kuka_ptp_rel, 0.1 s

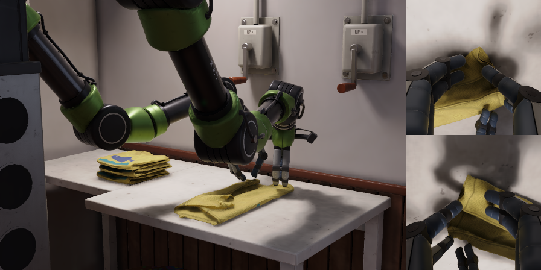R joints -13 34 69 14 -62 162, 718 -38 39, 3 6 -100, -87 -49 -5, 29, tips 0 -23 146, 12 23 147, -12 23 146. L joints -12 31 73 14 -63 163, 708 60 38, 3 -6 -100, 88 -47 5, 22, tips 0 20 145, 12 -19 147, -12 -19 147. Torso joints 551. Base. Camera -561 -830 431, 76 62 -18, 63 -77 -1

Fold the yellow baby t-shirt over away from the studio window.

R: PTP_REL {A1 -0.05, A2 0.18, A3 -0.18, A4 -0.07, A5 -0.40, A6 0.19}
R: GRIP(29.6)
L: PTP_REL {A1 -0.04, A2 0.12, A3 -0.08, A4 -0.05, A5 -0.38, A6 0.14}
L: GRIP(32.9)
